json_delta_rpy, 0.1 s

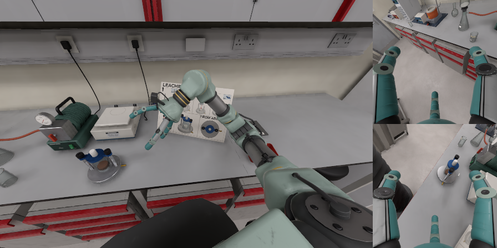R 453 -44 244, -1 78 -63, 97 -16 -20, 142, tips 0 -82 147, 71 41 147, -71 41 147. L 204 615 365, 69 51 -50, 64 -76 10, 142, tips 0 82 147, 71 -41 147, -71 -41 147. Base. Head -24 40. Camera 106 -35 552, 70 -31 -65, -41 -91 0

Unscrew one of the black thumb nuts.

{"right": {"position": {"x": 0.3, "y": 0.5, "z": -0.1}}, "left": {"position": {"x": 0.3, "y": 0.5, "z": -0.3}}, "base": {"forward": 13.8, "left": 7.0, "turn_left": 2.5}}
